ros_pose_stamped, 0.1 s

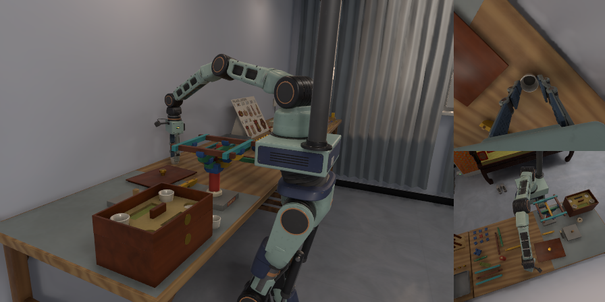R 667 -197 841, 0 -1 -100, 84 -54 0, 43. Base. Camera -245 1054 1273, 43 -87 -25, -89 -45 3
pose: {position: {x: 0.6673, y: -0.1973, z: 0.8407}, orientation: {x: 0.878, y: 0.479, z: -0.001, w: 0.003}}
gripper: {position: 0.0429}
base: {forward: 0.0000, left: 0.0000, turn_left: 0.000}

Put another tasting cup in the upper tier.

pose: {position: {x: 0.6665, y: -0.1967, z: 0.8457}, orientation: {x: 0.878, y: 0.479, z: -0.001, w: 0.003}}
gripper: {position: 0.0331}
base: {forward: -0.0001, left: 0.0002, turn_left: 0.000}
